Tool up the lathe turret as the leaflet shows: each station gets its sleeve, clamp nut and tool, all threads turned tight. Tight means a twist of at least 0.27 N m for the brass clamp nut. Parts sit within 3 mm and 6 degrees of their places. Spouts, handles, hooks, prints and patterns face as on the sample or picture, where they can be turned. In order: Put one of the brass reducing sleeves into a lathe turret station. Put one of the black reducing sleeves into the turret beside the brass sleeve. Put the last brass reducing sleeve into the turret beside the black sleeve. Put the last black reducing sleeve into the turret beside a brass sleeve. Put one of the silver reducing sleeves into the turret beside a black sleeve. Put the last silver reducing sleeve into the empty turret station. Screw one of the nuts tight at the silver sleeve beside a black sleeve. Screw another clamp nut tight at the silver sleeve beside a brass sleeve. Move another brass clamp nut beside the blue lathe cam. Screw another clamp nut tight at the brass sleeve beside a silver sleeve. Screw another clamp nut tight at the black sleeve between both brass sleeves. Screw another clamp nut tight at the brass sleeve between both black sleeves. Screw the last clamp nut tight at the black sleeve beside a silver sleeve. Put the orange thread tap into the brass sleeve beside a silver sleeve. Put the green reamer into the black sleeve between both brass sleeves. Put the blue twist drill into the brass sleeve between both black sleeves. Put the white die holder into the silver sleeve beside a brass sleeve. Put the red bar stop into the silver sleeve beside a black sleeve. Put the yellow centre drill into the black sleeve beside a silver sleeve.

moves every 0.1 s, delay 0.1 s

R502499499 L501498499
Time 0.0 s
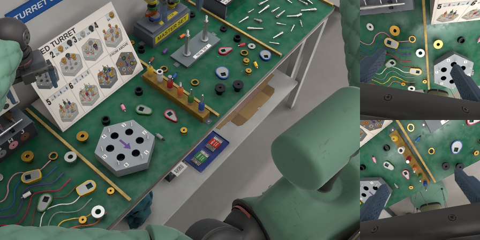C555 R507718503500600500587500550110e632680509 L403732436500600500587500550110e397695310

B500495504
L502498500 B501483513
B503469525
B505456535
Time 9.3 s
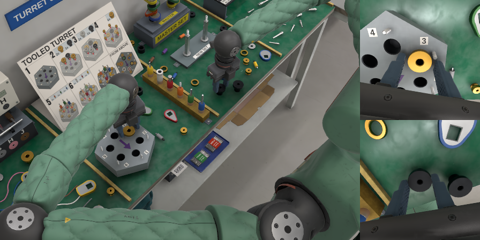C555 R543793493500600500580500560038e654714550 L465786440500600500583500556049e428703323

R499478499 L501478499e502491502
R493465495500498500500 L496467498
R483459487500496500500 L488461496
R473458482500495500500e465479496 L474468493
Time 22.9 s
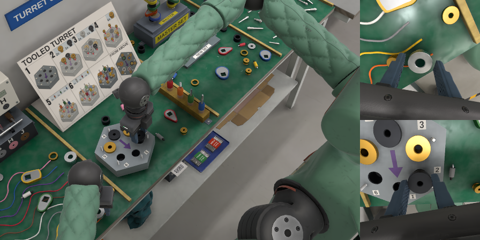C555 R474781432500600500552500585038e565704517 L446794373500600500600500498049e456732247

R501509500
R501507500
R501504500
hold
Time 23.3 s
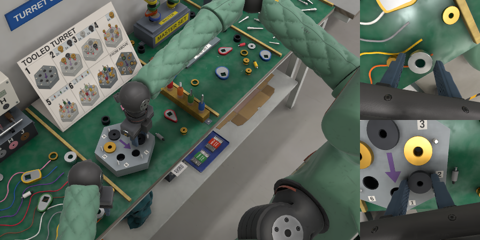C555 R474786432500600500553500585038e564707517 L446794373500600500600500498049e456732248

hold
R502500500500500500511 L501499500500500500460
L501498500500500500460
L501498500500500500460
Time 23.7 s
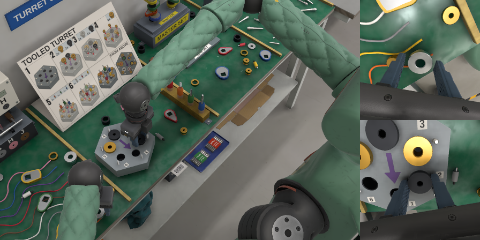C555 R474786432500600500553500585046e564707517 L446794373500600500600500498046e456732248

R501499500 L501498500500500500462
hold
hold
R501491500 L502490501
R501477500e500488497 L502477501500499501500
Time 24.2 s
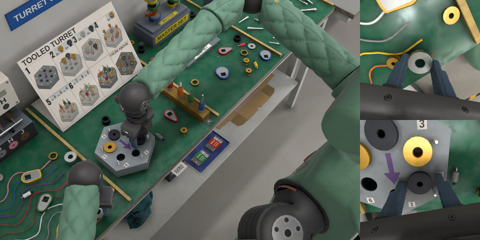C555 R474786432501600500553500585049e565707517 L446793373500600500600500498038e456732248

R507464504 L506467509500498501500
R516457509 L513462521500497500500
R525457516 L520464535500496500500
R533462521 L523471542500496500500
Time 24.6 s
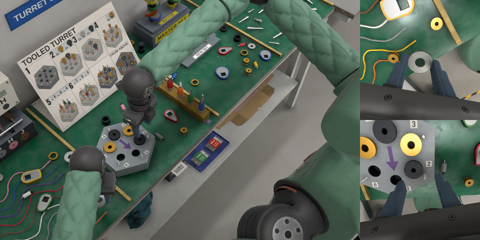C555 R478772435500600500553500585049e569700519 L449780379500600500600500501038e453729252

R538465524 L525478546500496500500e471466550
R539468525 L526481546500496500500
R540469525e540487519 L526482546500496500500
R541472525e541489518 L526486546500496500500
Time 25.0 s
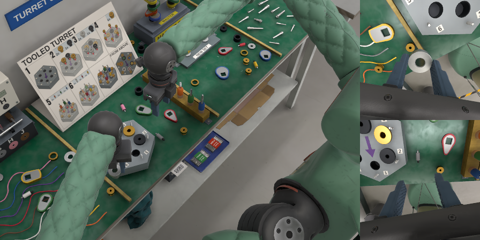C555 R495756447500600500552500585049e590691530 L461771401499600499600501508038e439712278

R542473526e544491518 L526492546501496500500
R542476526e544496517 L525502544501496500500
R538482523e540499514 L518514532500497499500
R532490520e534502512 L509523516500498500500
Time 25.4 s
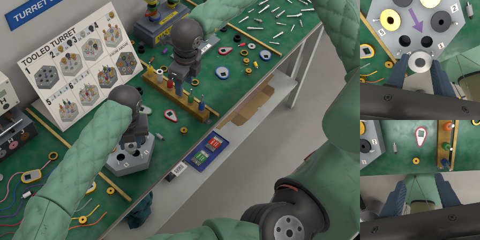C555 R511747457500600500552500585049e606687536 L470771418499600499599501513038e433704296

R522495513 L503522503501499500500
R510497505 L501510499
hold
hold
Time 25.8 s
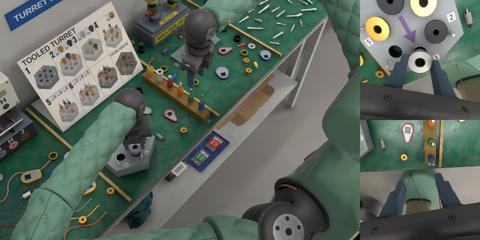C555 R518745461500600500552500585049e617687539 L471778420500600500599500515038e431705302

R502499501
hold
hold
R502499499
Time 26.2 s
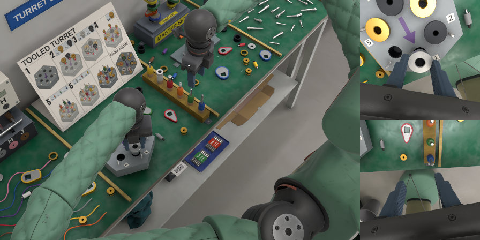C555 R518745462500600500553500585049e617687539 L471778420500600500599500514038e431705302

hold
hold
hold
L502500500
L502503500
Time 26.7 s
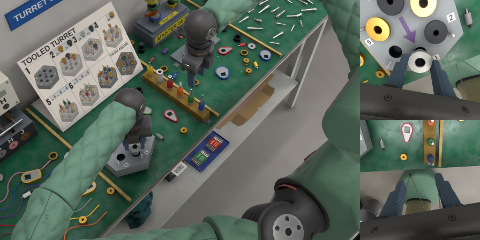C555 R518746461500600500553500585049e617687539 L471778420500600500599500514038e431705302

L501504500
L501504500
L501506500
L501508500
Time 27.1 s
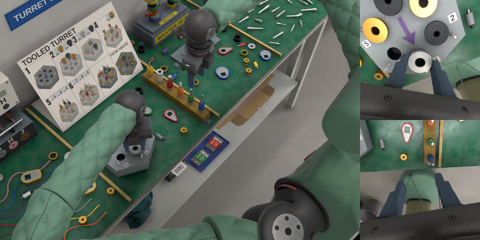C555 R518746461500600500553500585049e617687539 L471781420500600500599500514038e431706303

L502508500
L502508500
L501507500
L501504500
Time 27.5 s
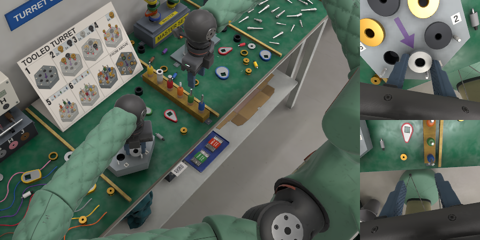C555 R518746461500600500553500585049e617687539 L471785420500600500599500514038e430708303

L501501499
hold
hold
L501501500500499500512
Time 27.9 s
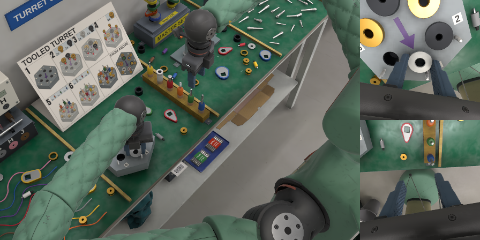C555 R518746461500600500553500585049e617687539 L471786420500600500599500514038e430708303

hold
L501501500500500500500
R502498500
L502496500
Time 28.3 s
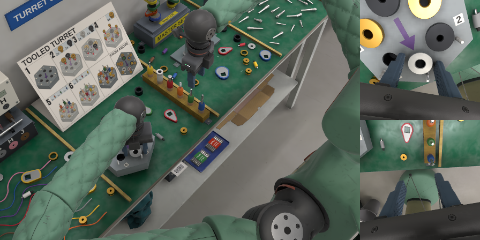C555 R518746461500600500553500585049e617687539 L471786420500600500599500515050e430708303

L501485500
L498474500e502490500
L487470499500498500500
L473471499500497500500
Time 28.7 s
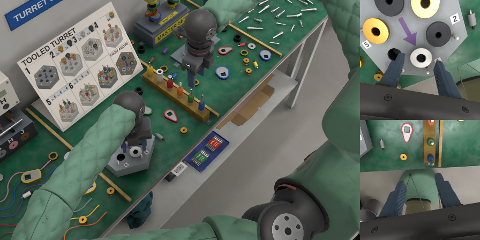C555 R518745461500600500552500585049e617687539 L469778420500600500599500516050e431705301

L460482499500496500500
L453494500500496500500
L450502499499496501500e500506495
L450504499500496501500e500504498
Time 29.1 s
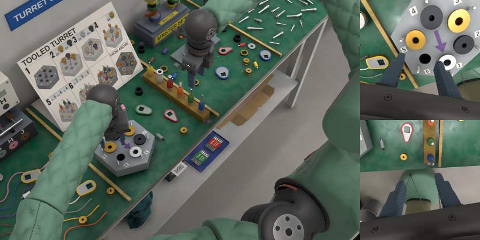C555 R518746461500600500553500585049e617687539 L449774420500600500598500522050e433707296

L452505500500496501500e499505500
L452507499500496501500e499504501
L454512499500497501500
L458516500500497501500
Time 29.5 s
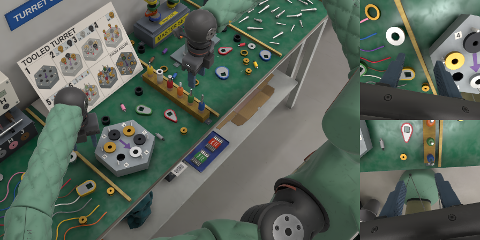C555 R518746461500600500553500585049e617687539 L431777420500600500596500527050e433709294

L470521499500496501500
L483521499500496501500
L493512500
hold
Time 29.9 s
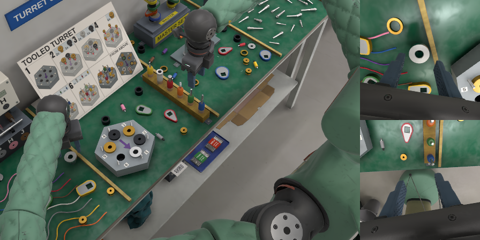C555 R518746461500600500553500585049e617687539 L419786419500600499595500531050e432712295

hold
L502498500
hold
L501502502
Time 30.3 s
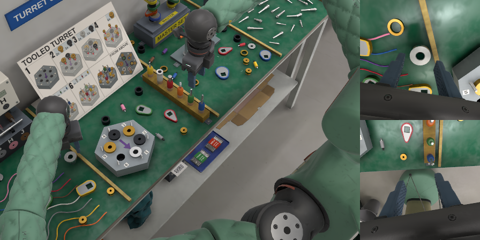C555 R518745461500600500553500585049e617687539 L419787420500600500595500531050e432712295

L501505504
L501507504
L501507502
L501509500e498500507
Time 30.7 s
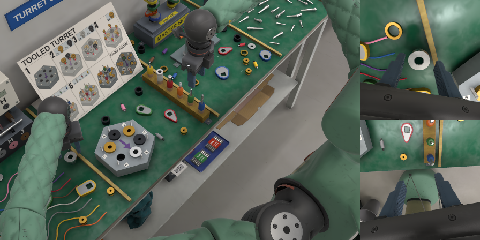C555 R518746461500600500553500585049e617687539 L418790421500600500595500531050e431713297

L501510500
L501506500
hold
hold
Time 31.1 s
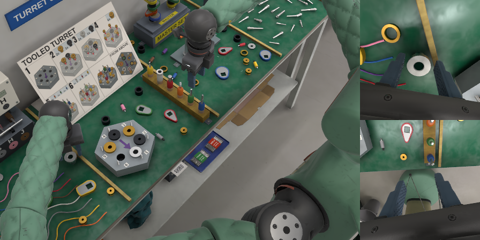C555 R518745461500600500553500585049e617687539 L418794421500600500595500531050e431713297

L502498500
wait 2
R501499500500500500482 L501499500500500500460
L501498500500500500460
L501498500500500500460
L501498499500500500460
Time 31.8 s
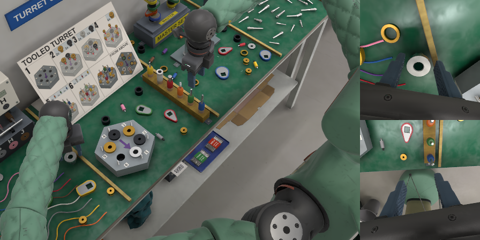C555 R518746461501600500553500585038e617687539 L418794421500600500595500531043e431713298

L501498499500500500490
L501498500500499500490
R500505498500497501500 L502491500500498500490
R497517494500491501500 L503478500500497500500
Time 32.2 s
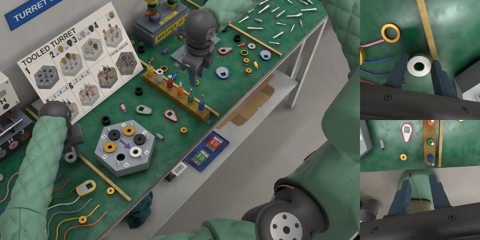C555 R518746461501600500553500585031e617687539 L418794421500600500595500532039e431713297

R494530490500487500500 L510468499500494500500
R492541487500486500500e474526500 L523463498500490500500
R492548485500486500500e472529499 L535462498500487500500
R492549485500486500500e473530499 L542464497500486500500
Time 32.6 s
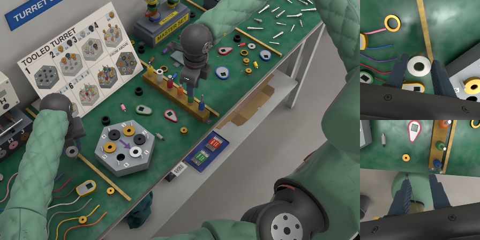C555 R515758458500600500538500593031e611694540 L423783421500600500591500541039e432711295

R492549486500486501500e475530498 L545470496500486500500
R492547487500486501500 L548478496500487500500
R494543489500486500500 L551490495500486500500e500493505
R496536493500486500500 L551501495500486499500e499495507
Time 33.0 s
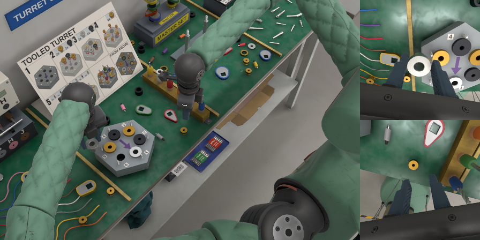C555 R512780452500600500518500598031e601706539 L441770419499600500581500558039e433707293

R499522496500490501500 L541512496500487499500
R500509498 L526520498500489499500
R500500500500499500500 L513518499500492499500
L505508499
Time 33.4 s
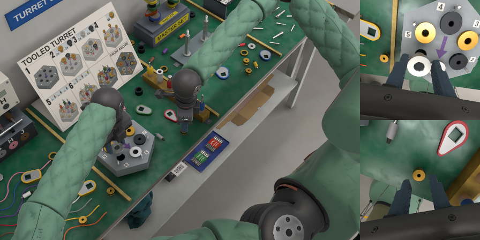C555 R510791449500600500503500600031e596713538 L458775418500600500568500573039e433706295

R501498500 L502500500
hold
hold
hold
